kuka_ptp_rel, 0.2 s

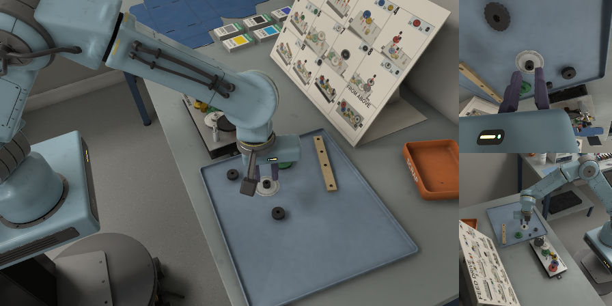R joints 40 39 19 92 -31 60 -102, 550 -260 44, 1 0 -100, -94 34 -1, 23. Torso joints 404. Base. Camera 396 -674 589, 16 67 -73, 92 -36 -12

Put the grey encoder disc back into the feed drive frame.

PTP_REL {A1 -0.10, A2 0.15, A3 -0.04, A4 0.01, A5 0.00, A6 -0.19, A7 0.16}
